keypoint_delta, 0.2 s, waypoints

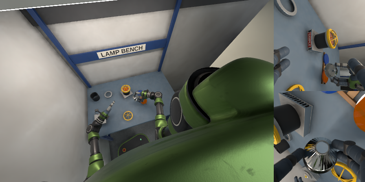R 0 852 444, -65 75 11, 64 62 -45, 50, tips 0 -34 145, 12 29 146, -12 37 147. L -236 789 327, 30 39 87, 51 -83 20, 101, tips 0 60 146, 12 -59 147, -12 -59 147. Base. Camera 953, 0 85 53, 100 0 0

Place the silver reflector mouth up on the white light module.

R447506489484480461448452447t500511498i500495499m500488498 L500500500t500500500i500500500m500500500 B500500500
